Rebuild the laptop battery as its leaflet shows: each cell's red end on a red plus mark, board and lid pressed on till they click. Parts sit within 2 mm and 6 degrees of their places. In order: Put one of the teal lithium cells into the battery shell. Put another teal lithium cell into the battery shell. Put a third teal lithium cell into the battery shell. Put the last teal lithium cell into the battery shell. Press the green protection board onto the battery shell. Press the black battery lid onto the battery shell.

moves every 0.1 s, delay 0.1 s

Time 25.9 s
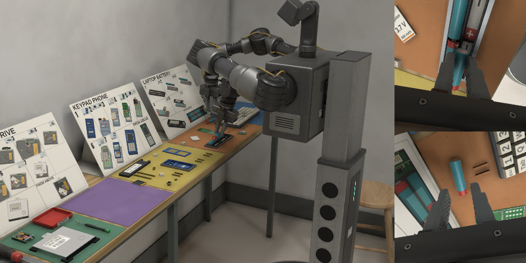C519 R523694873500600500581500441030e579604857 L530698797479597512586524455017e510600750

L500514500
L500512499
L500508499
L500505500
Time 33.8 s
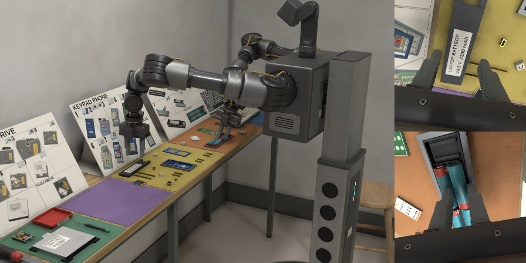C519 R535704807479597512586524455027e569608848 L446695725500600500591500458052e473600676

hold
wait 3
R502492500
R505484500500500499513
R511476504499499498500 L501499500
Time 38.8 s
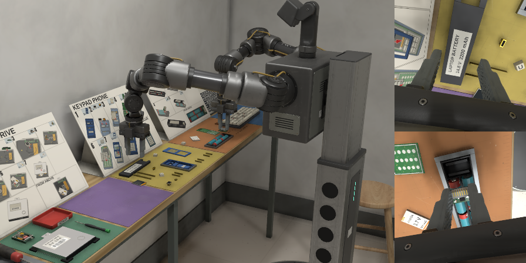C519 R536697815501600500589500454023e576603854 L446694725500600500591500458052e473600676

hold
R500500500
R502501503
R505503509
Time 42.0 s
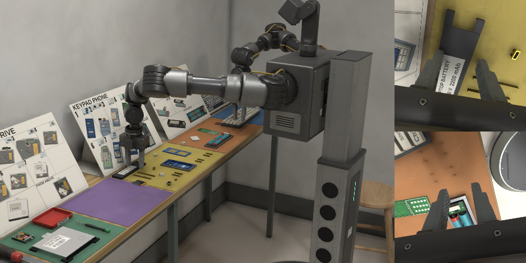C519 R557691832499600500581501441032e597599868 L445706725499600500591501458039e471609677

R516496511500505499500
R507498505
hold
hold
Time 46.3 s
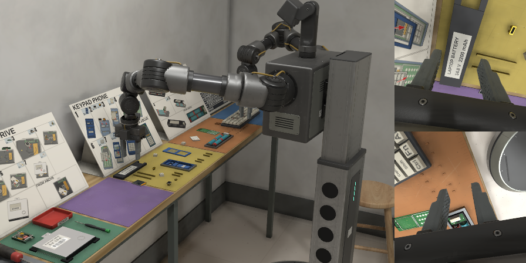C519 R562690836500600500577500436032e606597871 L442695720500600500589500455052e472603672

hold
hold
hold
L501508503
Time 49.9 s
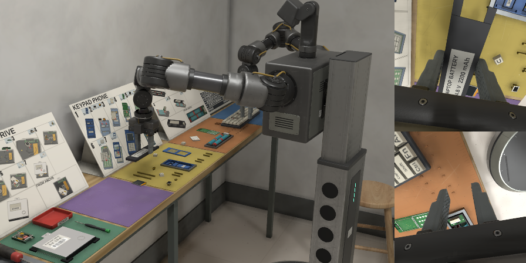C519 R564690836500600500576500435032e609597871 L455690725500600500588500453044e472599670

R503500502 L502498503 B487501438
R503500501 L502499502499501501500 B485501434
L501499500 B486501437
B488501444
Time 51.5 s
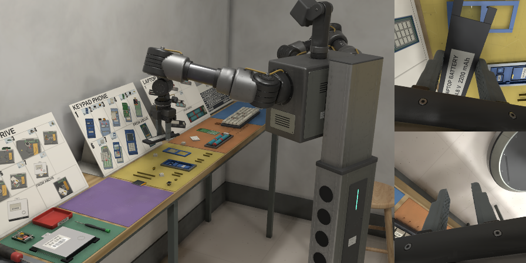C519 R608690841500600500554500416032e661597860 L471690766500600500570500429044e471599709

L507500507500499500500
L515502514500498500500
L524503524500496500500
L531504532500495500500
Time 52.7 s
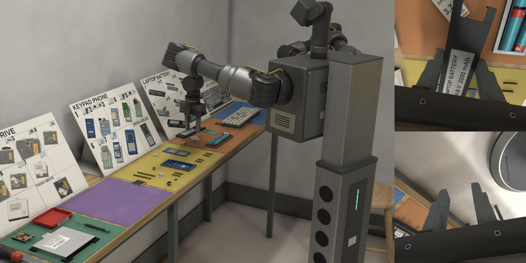C519 R608690841500600500554500416032e661597860 L503694799500600500582500443044e488601744

L537504537501494500500e534507535
L533504532501494500500
L525503525500495500500
L517502517500497500500
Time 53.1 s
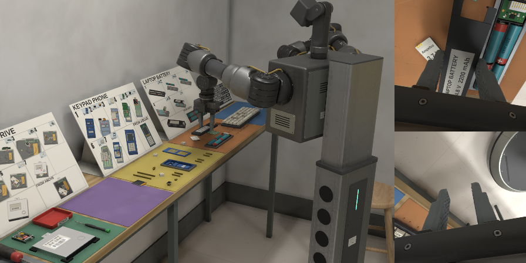C519 R608690841500600500554500416032e661597860 L518696814500600500587500451044e501604759

L508501509
hold
L500500500
hold
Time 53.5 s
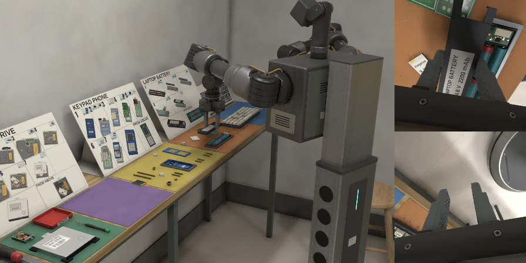C519 R608690841500600500554500416032e661597860 L523696819500600500588500453044e507606764

hold
L505501494
L511502487
L518503479
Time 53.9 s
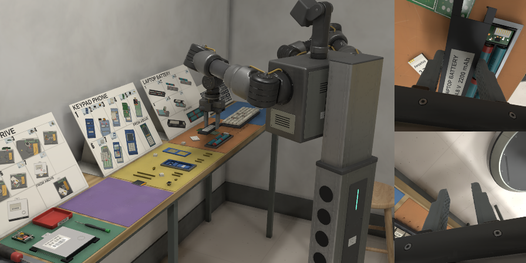C519 R608690841500600500554500416032e661597860 L523697818500600500588500453044e506606763

L522505475500499500500
L519509478
L513513485
L506514493500500499500
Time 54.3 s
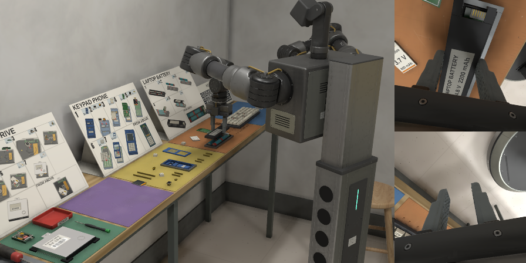C519 R608690840500600500554500416032e661597860 L531699810500600501589501454044e503608761

L501513498
L500510500
L500508500e501502501
L500507500
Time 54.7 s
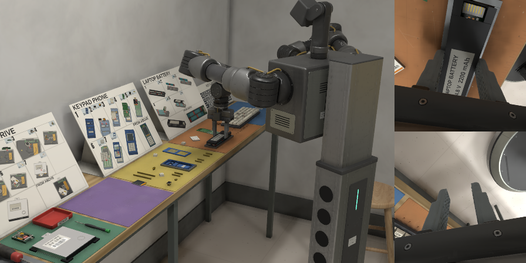C519 R608690841500600500554500416032e661597860 L532704808501600500589500454044e502611760

L500509500
hold
L500509500
hold
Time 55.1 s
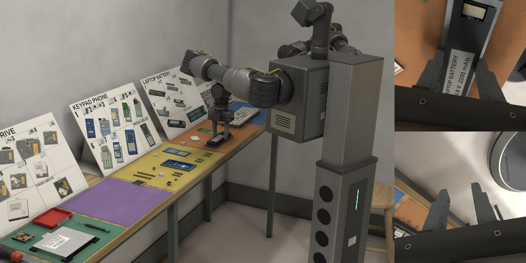C519 R608690840500600500554500416032e661597860 L532705808500600501589500454044e502611761

hold
L500504499
L500500499500500500512
hold
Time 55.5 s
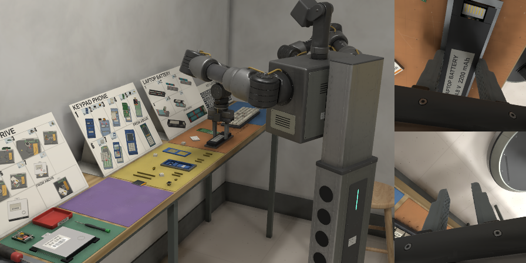C519 R608690840500600500554500416032e661598860 L532705808500600501589500454044e502611761

hold
L500499500
hold
hold
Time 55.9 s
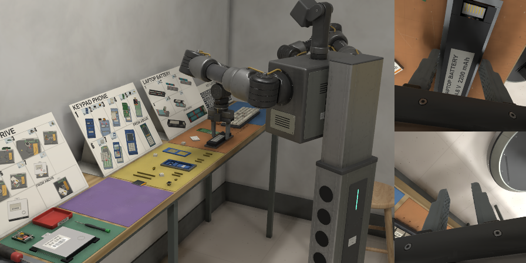C519 R608690841500600500554500416032e661597860 L532704808500600501589500454056e502611761

L500500500
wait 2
L500492500
L500483500500500500524
L500471500e502470497
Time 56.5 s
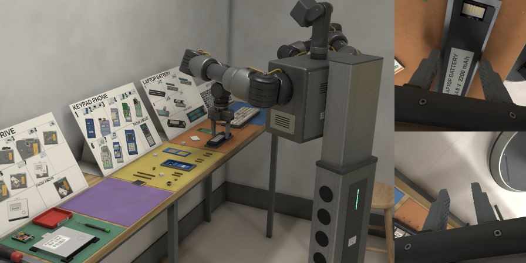C519 R608690841500600500554500416032e661597860 L532703808500600501589500454056e502610760

L501463499e503464496
L500459500e503466495
L500462499e503473495
L500470500499500500500e504478496
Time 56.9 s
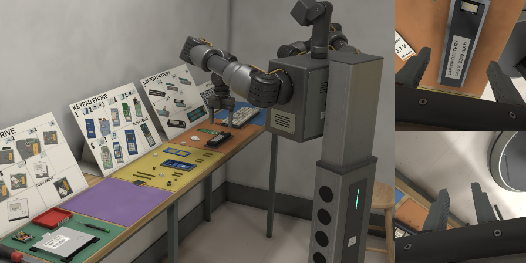C519 R608690841500600500554500416032e661597860 L532688808500600501589500454080e503598759

L500480500e504482497
L500491500e504489499
hold
hold
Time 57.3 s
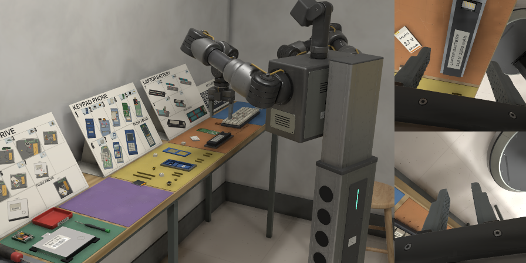C519 R608690841500600500554500416032e661597860 L532681808500600500589500454080e504591757

hold
hold
hold
hold
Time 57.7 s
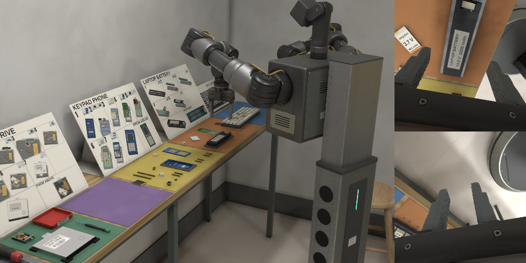C519 R608690841500600500554500416032e661597860 L532681808500600500589500454080e504590757

hold
hold
hold
hold
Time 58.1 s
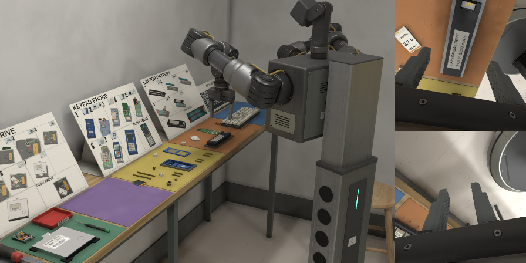C519 R608690841500600500554500416032e661597860 L532681808500600500589500454080e504590757

done
